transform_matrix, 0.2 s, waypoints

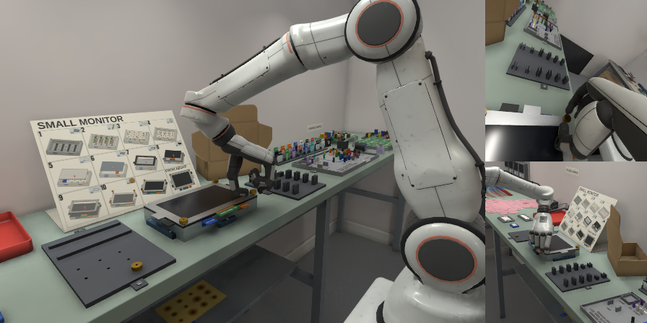R 518 -51 39, -2 -3 -100, -46 -89 4, 12, tips 25 43 155, 25 90 157, 9 62 102, -14 58 89, -30 56 80. Base. Camera 11 531 339, 66 -71 -25, -73 -68 -2
matrix: 0.886 -0.463 -0.022 0.518 -0.464 -0.885 -0.035 -0.051 -0.003 0.041 -0.999 0.039; gripper: 0.012; thumb: 0.025 0.043 0.155; index: 0.025 0.090 0.157; middle: 0.009 0.062 0.102; ring: -0.014 0.058 0.089; little: -0.030 0.056 0.080
base: 0.000 0.000 0.000

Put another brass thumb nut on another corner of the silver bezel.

matrix: 1.000 -0.029 -0.002 0.517 -0.029 -0.998 -0.051 -0.051 0.000 0.051 -0.999 0.039; thumb: 0.025 0.042 0.154; middle: 0.009 0.062 0.105; ring: -0.014 0.058 0.092; little: -0.030 0.056 0.082
